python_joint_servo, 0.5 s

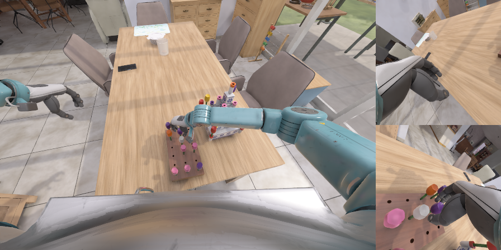R joints 62 21 -91 94 40 -47 32, 430 28 116, 0 0 -100, 60 80 0, 38, tips 15 20 124, 21 73 125, 4 74 125. L joints 52 93 -52 123 70 -52 32, 419 401 319, 0 0 -100, -99 10 0, 41, tips 15 -19 124, 21 -75 126, 4 -75 125. Torso joints 389. Base. Head -2 57. Camera 112 -2 672, 54 -2 -84, -4 -100 0
right.servo_j([1.083, 0.368, -1.597, 1.646, 0.699, -0.822, 0.563])
right.gripper.move(0.038)
right.move_thumb(0.015, 0.020, 0.124)
right.move_index(0.021, 0.073, 0.125)
right.move_middle(0.004, 0.074, 0.125)
left.servo_j([0.905, 1.620, -0.913, 2.143, 1.229, -0.913, 0.557])
left.gripper.move(0.041)
left.move_thumb(0.015, -0.019, 0.124)
left.move_index(0.021, -0.075, 0.126)
left.move_middle(0.004, -0.075, 0.125)
torso.move(0.389)
base.move(0.000, 0.000, 0.000)
head.move(-0.035, 0.999)

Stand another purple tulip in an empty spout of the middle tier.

right.servo_j([1.084, 0.369, -1.596, 1.647, 0.699, -0.823, 0.563])
right.gripper.move(0.008)
right.move_thumb(0.016, 0.031, 0.124)
right.move_index(0.021, 0.063, 0.125)
right.move_middle(0.004, 0.063, 0.125)
left.gripper.move(0.042)
left.move_index(0.021, -0.076, 0.126)
left.move_middle(0.004, -0.076, 0.125)
